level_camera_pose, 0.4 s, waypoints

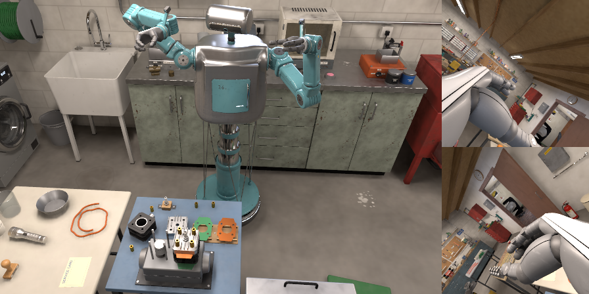R -281 500 1258, 20 6 -98, -97 12 -20, 17, tips 15 31 124, 21 63 125, 4 63 125. L 208 463 1175, -96 -5 -28, -28 27 92, 96, tips 15 12 123, 21 -106 124, 4 -106 125. Base. Camera 2015, 0 62 78, 100 0 0
R430625564520506402403512480017t500500500i500500500m500500500 L552616544404495472472527592096t500500500i500500500m500500500 B500500500

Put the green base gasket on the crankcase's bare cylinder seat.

R430625564520505402403511481017m500499500 B513488513
